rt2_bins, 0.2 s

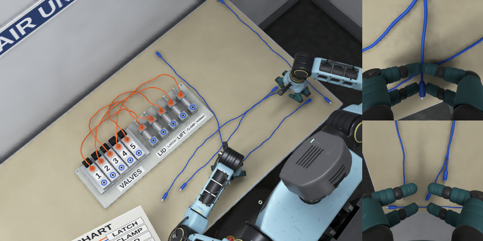R 298 -385 94, 0 2 -100, 99 -14 -1, 13, tips 19 -15 109, 19 15 110, -19 14 109, -19 -15 109. L 295 -6 9, 1 -1 -100, -67 -75 0, 0, tips 19 6 109, 19 -8 109, -19 -12 108, -19 11 108. Base. Camera 130 343 1703, 24 -22 -94, -76 -64 -4

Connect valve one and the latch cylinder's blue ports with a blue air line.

0 128 128 128 128 128 128 224 128 128 128 128 128 128 128 128 128 128 128 128 128 128 129 128 128 128 255 128 128 128 128 128 128 128 128 128 128 128 128 128 128 128
